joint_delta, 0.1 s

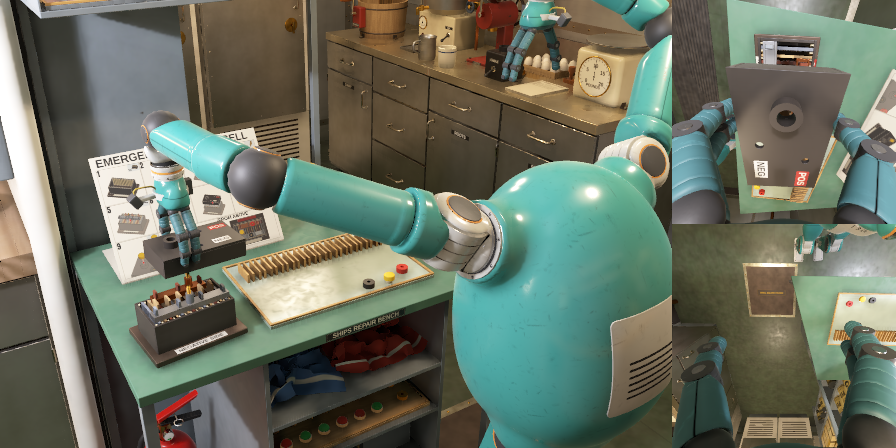R joints 156 80 -104 92 135 -115 -44, 328 -270 457, 0 0 -100, 0 100 0, 126, tips 0 -75 146, 12 74 147, -12 74 147. L joints 121 91 -117 71 -65 89 -1, 449 547 207, -1 0 -100, 100 3 -1, 98, tips 0 59 146, 12 -56 147, -12 -55 147. Torso joints 481. Base. Camera -717 938 843, 75 -49 -45, -55 -83 -1

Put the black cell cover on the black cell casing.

L474500499493500477486485t500468499i500526500m500526500
